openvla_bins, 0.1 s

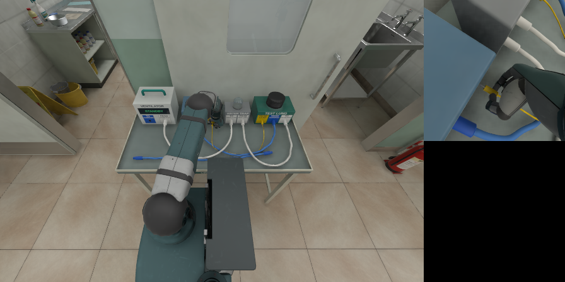R -2 -105 1127, -57 29 77, 81 39 45, 1, tips 17 34 106, 19 56 107, 7 45 63. Base. Head -90 54. Camera 885, 0 -58 -81

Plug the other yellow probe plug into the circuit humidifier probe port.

128 128 128 128 128 128 0 128 128 128 128 128 128 128 128 128 128 128 128 128 128
